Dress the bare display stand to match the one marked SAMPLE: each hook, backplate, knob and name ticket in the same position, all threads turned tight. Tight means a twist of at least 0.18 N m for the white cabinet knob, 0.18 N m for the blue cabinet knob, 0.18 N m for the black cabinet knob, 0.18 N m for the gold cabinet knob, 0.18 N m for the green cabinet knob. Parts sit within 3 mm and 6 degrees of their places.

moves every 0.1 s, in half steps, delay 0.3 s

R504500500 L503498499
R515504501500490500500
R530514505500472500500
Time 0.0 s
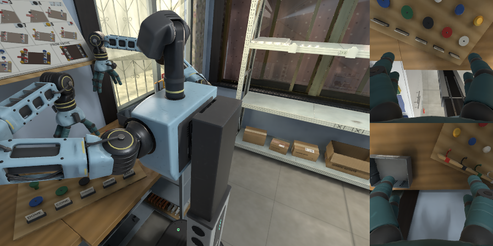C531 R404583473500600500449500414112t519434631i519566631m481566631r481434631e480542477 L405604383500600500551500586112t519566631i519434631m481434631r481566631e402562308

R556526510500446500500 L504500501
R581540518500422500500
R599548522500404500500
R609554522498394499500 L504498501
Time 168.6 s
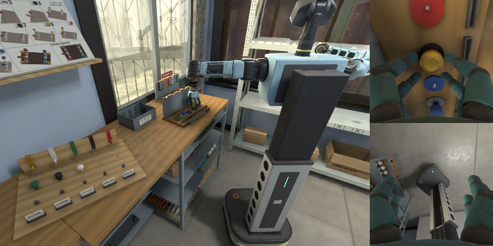C531 R716603545500600500574500433112t519434631i519566631m481566631r481434631e769557489 L521658566500600500581500441042t519529632i519471631m481475630r481526631e519569497

L516500504500364500500e503498510
L515498506500362500500e504496512
L512498509500362500500
L511498511500362500500
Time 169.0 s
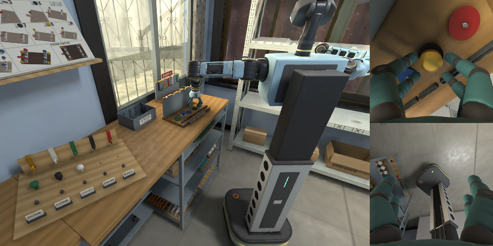C531 R716603545500600500574500433112t519434631i519566631m481566631r481434631e769557489 L524658565500600500597500522042t519529632i519471631m481473631r481528631e519569497

L507498511500364500500
L503498514500364500500
L501500515500362500500
L497500514500362500500
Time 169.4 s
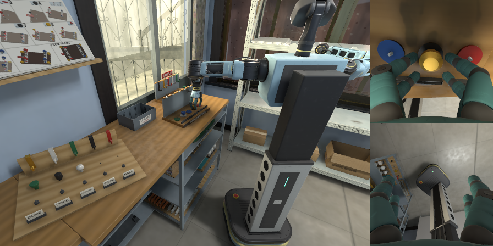C531 R716603545500600500574500433112t519434631i519566631m481566631r481434631e769557489 L526658567500600500546500589042t519529632i519471631m481472631r481528631e520569499

L493498512499362502500e508498518
L492498510499364502500
L488498508500364500500
L487500506500364500500
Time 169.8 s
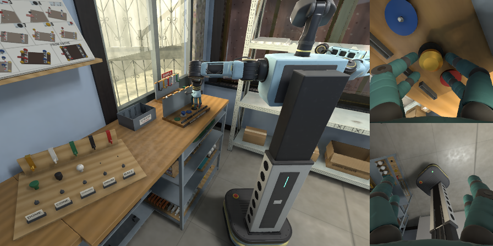C531 R716603545500600500574500433112t519434631i519566631m481566631r481434631e769557489 L526658570500600500463500593042t519529632i519471631m481472631r481528631e521570501

L483498506500362500500
L483498506500370500500
L488498504500410500500
hold
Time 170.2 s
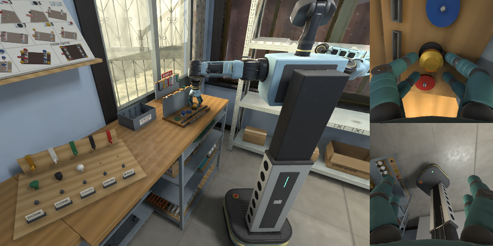C531 R716603545500600500574500433112t519434631i519566631m481566631r481434631e769557489 L524658572500600500406500533042t519529632i519471631m481472631r481528631e522570503

L498498499502488501500
hold
L501498498
L501498498500500500500
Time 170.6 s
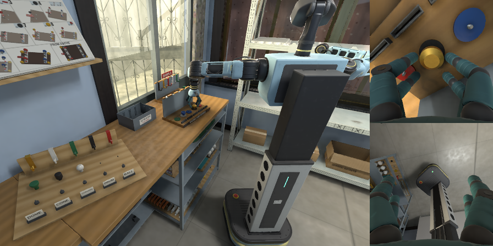C531 R716603545500600500574500433112t519434631i519566631m481566631r481434631e769557489 L522658573501600500404500473042t519529632i519471631m481472631r481528631e522570504

Lt500494500i500506500m500505500r500495500
hold
Lt500494500i500506500m500505500r500495500
Lt500499500i500503500m500505500r500495500
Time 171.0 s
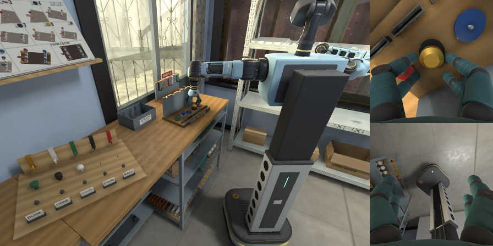C531 R716603545500600500574500433112t519434631i519566631m481566631r481434631e769557489 L522658573500600500404500472041t519529632i519471631m481473631r481528631e522570503

Lt500499499i500501499m500505500r500495500
Lm500505500r500495500
Lm500505500r500495500
Lm500505500r500495500
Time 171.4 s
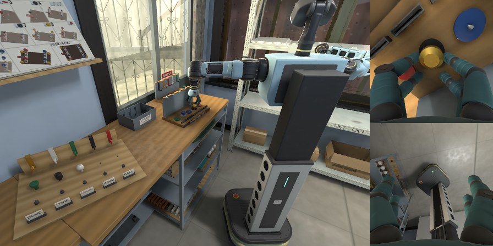C531 R716603545500600500574500433112t519434631i519566631m481566631r481434631e769557489 L522657573500600500404500472033t519525632i519475632m481479631r481522631e522570504

Lt500499500m500505500r500495500
Li500501500m500505500r500495500
Lm500505500r500495500
Lm500505500r500495500
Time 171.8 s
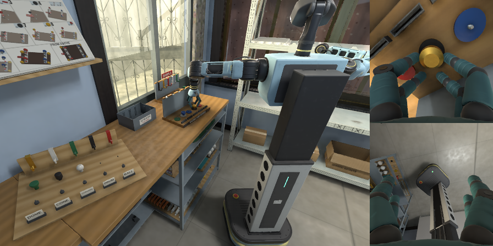C531 R716603545500600500574500433112t519434631i519566631m481566631r481434631e769557489 L522658573500600500404500472034t519525631i519475631m481484631r481516631e522570504

Lm500505500r500495500
Lm500505500r500495500
Lm500505500r500495500
Lt500494498i500508498m500507497r500493497
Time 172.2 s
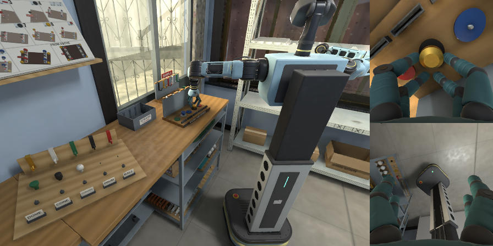C531 R716603545500600500574500433112t519434631i519566631m481566631r481434631e769557489 L522658573500600500404500472034t519525631i519475631m481490631r481510631e522570504

Lt500484495i500524492m500520488r500479488
Lt500475489i500537482m500532476r500468476
L503498497500508500500t500473488i500540478m500534473r500466473
L510498497500550500500t500473488r500466473
L518498498500596500500e502496505
L523498496499628502500e502494505
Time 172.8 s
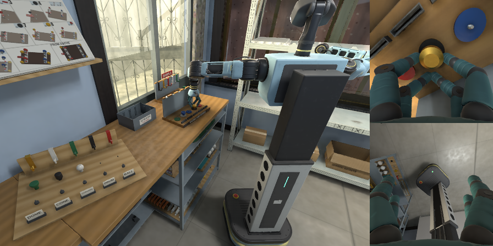C531 R716603545500600500574500433112t519434631i519566631m481566631r481434631e769557489 L522658573500600500404500473029t519522630i519477631m481495630r481505630e522570504

L522498491499638502500e500496500
L522498487500640500500e498496495
L518498481500642500500
L515498478500642500500
